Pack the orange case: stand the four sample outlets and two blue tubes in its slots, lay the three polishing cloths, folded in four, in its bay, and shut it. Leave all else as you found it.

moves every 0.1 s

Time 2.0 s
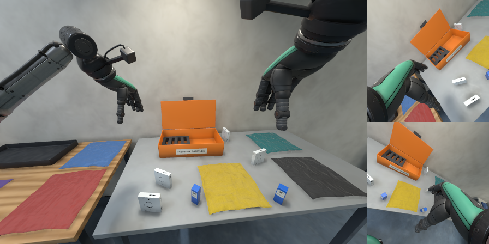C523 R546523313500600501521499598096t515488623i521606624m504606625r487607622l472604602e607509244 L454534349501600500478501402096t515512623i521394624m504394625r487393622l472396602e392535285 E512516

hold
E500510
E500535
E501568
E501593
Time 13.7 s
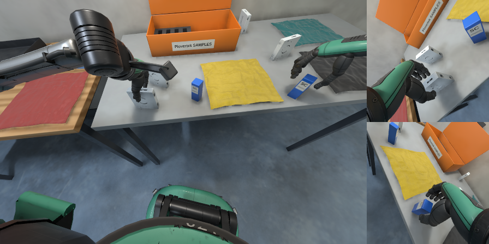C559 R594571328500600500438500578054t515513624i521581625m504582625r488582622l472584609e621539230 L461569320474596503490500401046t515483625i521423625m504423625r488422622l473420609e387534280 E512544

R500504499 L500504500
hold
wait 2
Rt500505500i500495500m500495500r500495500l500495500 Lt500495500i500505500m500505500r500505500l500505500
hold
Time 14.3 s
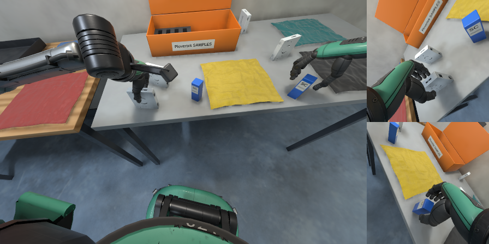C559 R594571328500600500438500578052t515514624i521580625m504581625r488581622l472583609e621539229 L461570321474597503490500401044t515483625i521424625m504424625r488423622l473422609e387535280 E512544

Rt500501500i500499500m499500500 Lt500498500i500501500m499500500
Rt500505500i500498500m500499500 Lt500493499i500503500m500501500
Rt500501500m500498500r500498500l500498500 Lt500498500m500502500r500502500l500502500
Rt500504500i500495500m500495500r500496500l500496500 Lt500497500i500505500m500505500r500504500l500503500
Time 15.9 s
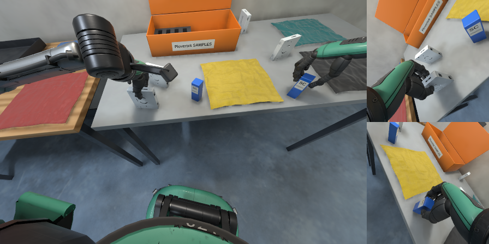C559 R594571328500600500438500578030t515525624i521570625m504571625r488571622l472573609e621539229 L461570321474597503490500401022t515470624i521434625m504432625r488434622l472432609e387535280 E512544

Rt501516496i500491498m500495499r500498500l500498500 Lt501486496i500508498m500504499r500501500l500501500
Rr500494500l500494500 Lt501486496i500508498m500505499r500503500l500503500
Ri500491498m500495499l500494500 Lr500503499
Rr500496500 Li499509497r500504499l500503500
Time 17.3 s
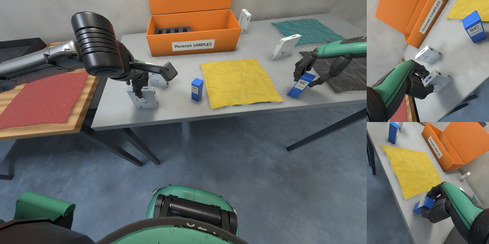C559 R594570328500600500438500578025t515528624i520568625m504570625r488564622l472566609e621539229 L461569321474596503490500401016t516466624i521436625m504436624r488437622l472438609e387535280 E512544

R500477500e500492504 L500478500
R499472500500501500500 L501473501499501500500
R498469499500503500500 L501470503500504500500
R497470498500505500500 L501470505500507500500
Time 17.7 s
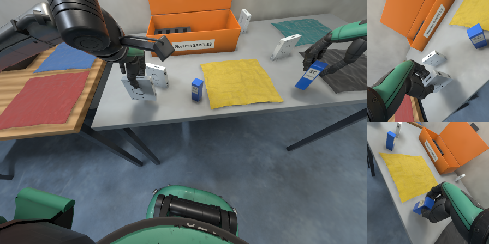C559 R594559328500600500440500580025t515528624i520568625m504570625r488564622l472566609e621536231 L461558321474597503486500401016t516466624i521436625m504436624r488437622l472438609e388532282 E512544

R495471496500508500500 L501472507500510500500
R494472495500511499500 L502473509500511499500
R493472495500513499500 L502474510500512499500
R493473495500513500500 L502474510500513500500
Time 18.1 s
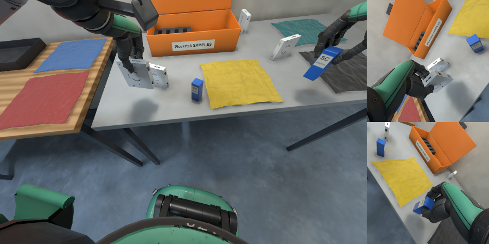C559 R591548326500600500453500588025t515528624i520568625m504570625r488564622l472566609e622533230 L462547325475597507471499404016t516466624i521436625m504436624r488437622l472438609e388529281 E512544

R493473494500513500500 L502474511500513500500e498492499
R493474494500512500500 L502475510500512500500e500491500
R494478496500510500500 L501480508500510500500
R495484497500507500500 L501485506500507500500
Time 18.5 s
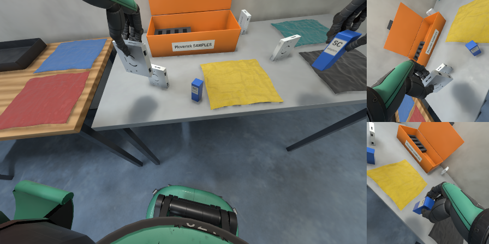C559 R589539324500600500466500594025t515528624i520568625m504570625r488564622l472566609e622530231 L463539329476597510457499410016t516466624i521436625m504436624r488437622l472438609e388526282 E512544

R497493498499504500500
L501497501500501499500
R501500500 Lt499487496i499510497
hold
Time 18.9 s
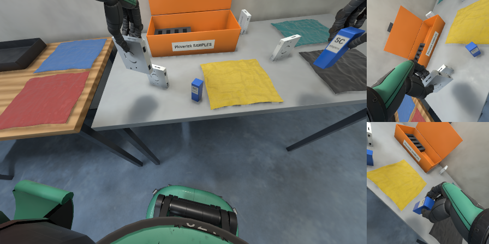C559 R588537324500600499469501595025t515528624i520568625m504570625r488564622l472566609e622529232 L463537330477597511454499411016t516467624i521436625m504436624r488437622l472438609e388526282 E512544

R500499500
hold
hold
B502499501
B507498504
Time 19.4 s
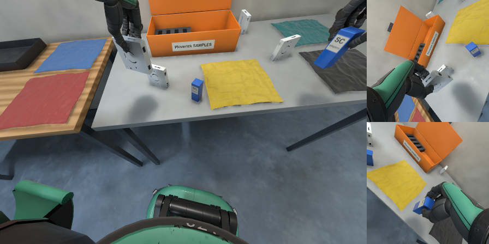C559 R588537324500600499469501595025t515528624i520568625m504570625r488564622l472566609e622529232 L463537330477597511454499411016t515467624i521436625m504436624r488437622l472438609e389526282 E512544

B512496508
B517495511
R501501502500500500500 B522493513
R500500500 B527492516
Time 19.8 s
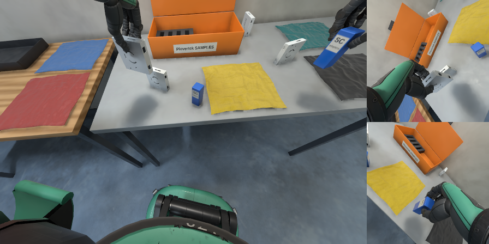C559 R588537324500600500469500595025t515528624i520568625m504570625r488564622l472566609e622530232 L463537330477597511454500411016t515467624i521436625m504436624r488437622l472438609e389526282 E512544

B531490518
B534489521
B537488522
B539488524
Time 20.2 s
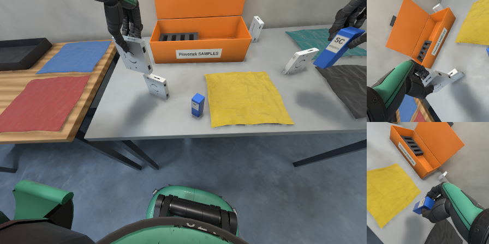C559 R588537324500600500469500595025t515528624i520568625m504570625r488564622l472566609e622530232 L463537330477597511454500411016t515467624i521436625m504436624r488437622l472438609e388526282 E512544

B541488525
B542488526
B542487526
B542487526
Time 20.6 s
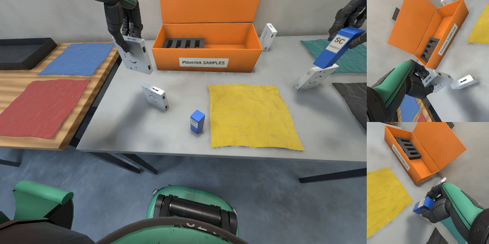C559 R588537324500600500469500595025t515528624i520568625m504570625r488564622l472566609e622529231 L463537330477597511454499411016t515467624i521436625m504436624r488437622l472438609e389526282 E512544

B541487525
B540488524
B538488523
B535489522
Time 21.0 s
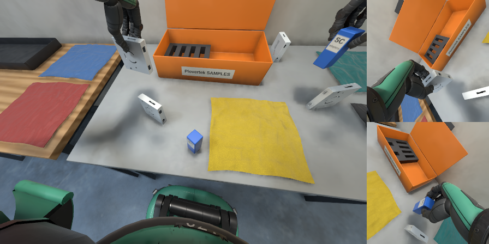C559 R588537324500600500469500595025t515528624i520568625m504570625r488564622l472566609e622529231 L463537330477597511454499411016t515467624i521436625m504436624r488437622l472438609e388526282 E512544

Rt501513497m501494498 B531490519
R500499499 B528492517
B524493514
B519494512
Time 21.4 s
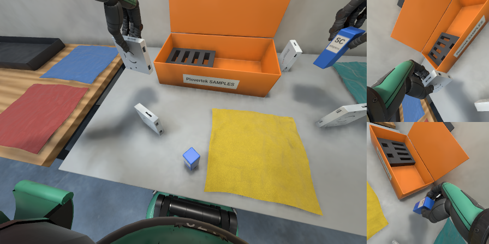C559 R588537324500600500469500595026t515528624i520568625m504569625r488564622l472566609e621529232 L463537330477597511454499411016t515467624i521436625m504436624r488437622l472438609e388526282 E512544

B514495508
B509497506
hold
hold
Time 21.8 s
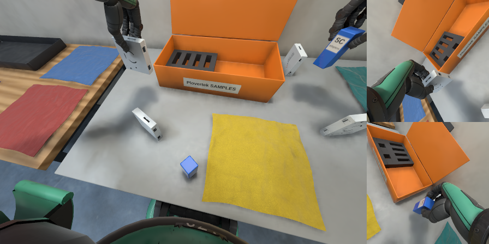C559 R588538324500600499469500595026t515528624i520568625m504569625r488564622l472566609e621529231 L463537330477597511454499411016t515467624i521436625m504436624r488437622l472438609e388526282 E512544

hold
hold
hold
hold
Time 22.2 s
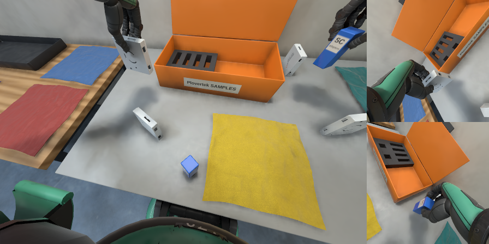C559 R588537324500600500469500595026t515528624i520568625m504569625r488564622l472566609e622530232 L463537330477597511454499411016t515467624i521436625m504436624r488437622l472438609e388526282 E512544

hold
hold
L501499502500502500500
L504500505500504500500
L507500508500507500500
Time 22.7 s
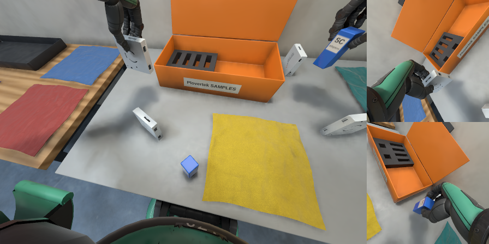C559 R588537324500600500469500595026t515528624i520568625m504569625r488564622l472566609e622530232 L464537331478597512452499412016t515467624i521436625m504436624r488437622l472438609e389526282 E512544

L508500511500510500500
L510500514501513499500
L512500517501515499500m500501500
L513500518501515499500
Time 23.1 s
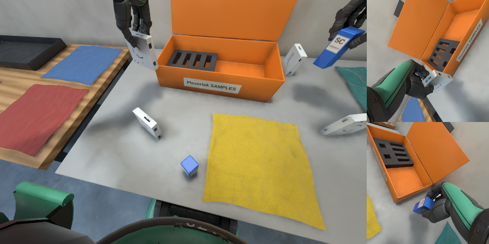C559 R588537324500600500469500595026t515528624i520568625m504569625r488564622l472566609e622530232 L468538336480597516438500422016t515467624i521436625m504436624r488437622l472438609e390527284 E512544

L514500518500516500500
L513500518500516500500
L513500518501516499500
L513500519501515499500
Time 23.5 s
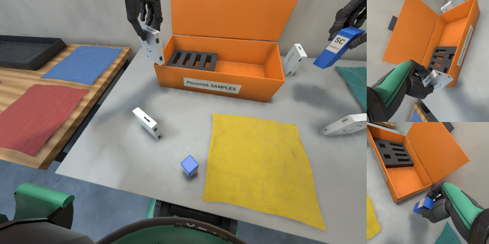C559 R588537324500600500469500595026t515528624i520568625m504569625r488564622l472566609e622529232 L473538343484597519424500435016t515467624i521436625m504436625r488437622l472438609e394529288 E512544

L513501518501516499500
L513501518500516500500
L513500518500516500500
L513499519501515499500
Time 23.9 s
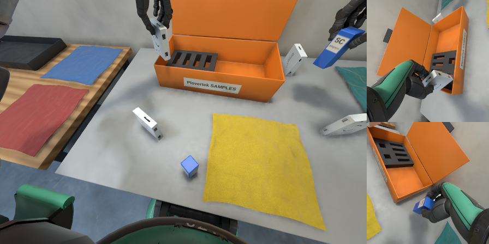C559 R588537324500600500469500595026t515528624i520568625m504569625r488564622l472566609e622529232 L479538351489597522411501454016t515467624i521436625m504436625r488437622l472438609e400530292 E512544

L513500518501515499500
L513500518501516500500e517499511
L513500518500516500500e519497512
L513499519501516499500
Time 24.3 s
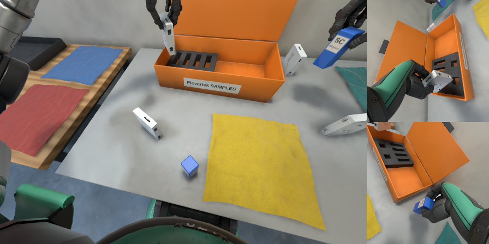C559 R588537324500600500469500595026t515528624i520568625m504569625r488564622l472566609e622530232 L485538359496597525403501477016t515467624i521436625m504436625r488437622l472438609e407530297 E512544

L513500519501515499500
L513499519501515500500
L513500518500516500500
L513499518500516500500
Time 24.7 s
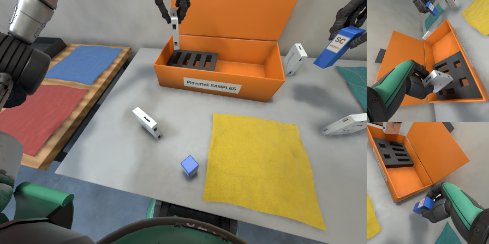C559 R588537324500600500469500595026t515528624i520568625m504569625r488564622l472566609e622529232 L491538367502597525400502499016t515467624i521436625m504436625r488437622l472438609e417529302 E512544

L512499519501515500500
L512499519501515500500
L512500518501515500500
L511505516501514500500
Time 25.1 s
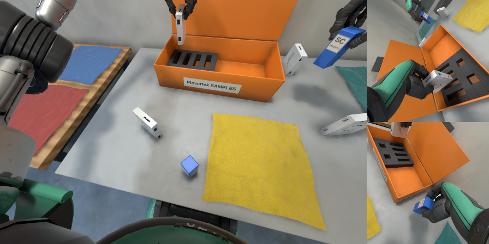C559 R588537324500600500469500595026t515528624i520568625m504569625r488564622l472566609e622529232 L496539375508597524402503521016t515467624i521436625m504436625r488437622l472438609e432525306 E512544

L508512513501511500500
L504523507501506500500
L501531503
L499533500500500500500
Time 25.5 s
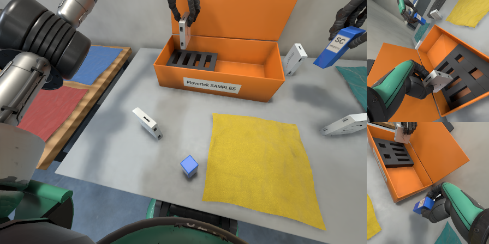C559 R588537324500600500469500595026t515528624i520568625m504569625r488564622l472566609e621529232 L499547378511596524405503531016t515467624i521436625m504436625r488437622l472438609e438526306 E512544

L499529500
L500521499
L501514500
L500506500
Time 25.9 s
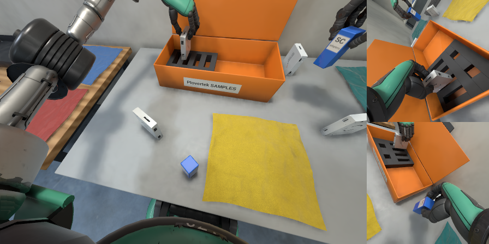C559 R588537324500600500469500595026t515528624i520568625m504569625r488564622l472566609e622529232 L499556378511596524405503530016t515467624i521436625m504436625r488437622l472438609e436532306 E512544

hold
hold
L500499499
Le498497500
